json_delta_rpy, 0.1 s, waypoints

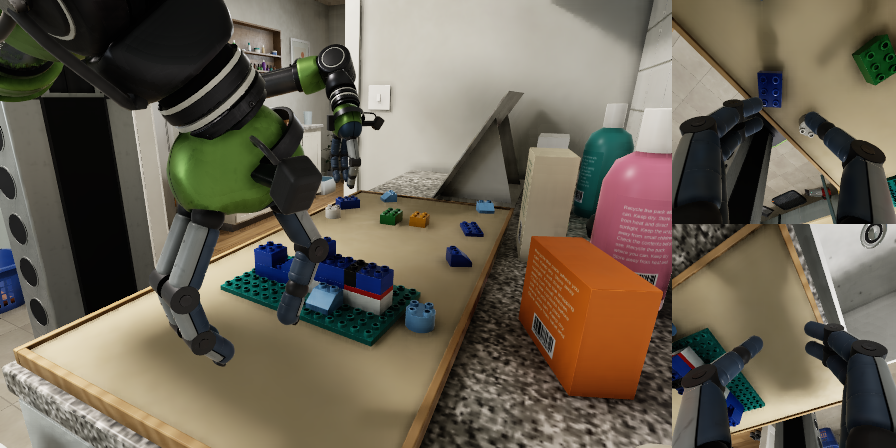R 616 -280 95, 1 0 -100, -36 -93 0, 43, tips 0 -31 145, 12 29 147, -12 30 146. L 400 285 85, -1 2 -100, 72 -70 -2, 43, tips 0 31 145, 12 -30 147, -12 -30 146. Base. Camera 794 -476 251, -46 84 -30, 88 48 0

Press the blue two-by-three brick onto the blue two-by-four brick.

{"right": {"position": {"x": 0.5, "y": -0.4, "z": -0.8}, "thumb": {"thumb_x": 0.0, "thumb_y": -0.2, "thumb_z": 0.0}, "index": {"index_x": 0.0, "index_y": -0.5, "index_z": -0.4}, "middle": {"middle_x": 0.0, "middle_y": 0.8, "middle_z": 0.1}}, "left": {"position": {"x": -7.3, "y": 20.7, "z": -9.7}, "rotation": {"roll": 0.7, "pitch": -0.4, "yaw": 3.4}, "thumb": {"thumb_x": 0.0, "thumb_y": -0.1, "thumb_z": -0.2}, "index": {"index_x": 0.0, "index_y": -0.3, "index_z": 0.0}, "middle": {"middle_x": 0.0, "middle_y": 0.0, "middle_z": 0.6}}, "base": {"forward": -0.4, "left": -0.3, "turn_left": 0.0}}
